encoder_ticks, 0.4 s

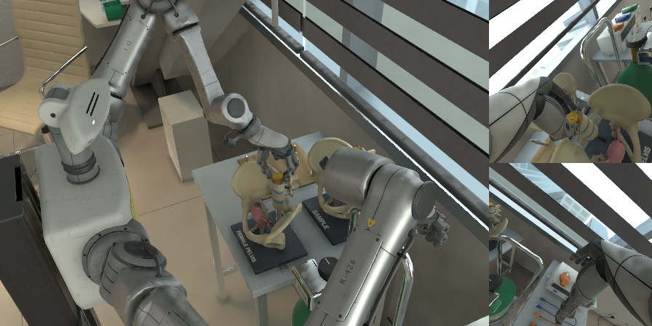R joints 60 92 -18 98 -90 93 -156, 530 -419 464, 0 0 -100, 100 0 0, 104, tips 9 -10 133, 25 112 135, 7 113 135, -11 113 131. L joints 136 50 -145 137 20 -28 129, 520 57 250, 3 -4 -100, -89 46 -5, 27, tips 15 -28 134, 26 -70 135, 7 -72 135, -11 -43 71. Torso joints 671. Base. Camera 121 -849 1117, 25 73 -64, 93 -37 -7
2727,3095,1847,3157,1023,3108,268,104,9,-10,133,25,112,135,7,113,135,-11,113,131,3599,2620,393,3606,2270,1734,3521,27,15,-28,134,26,-70,135,7,-72,135,-11,-43,71,671,0,0,2048

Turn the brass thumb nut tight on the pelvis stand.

2730,3094,1847,3158,1022,3110,269,104,9,-10,133,25,112,135,7,113,135,-11,113,131,3592,2578,478,3661,2491,1525,3579,19,15,-34,133,25,-66,135,7,-69,135,-11,-43,71,670,0,0,2048
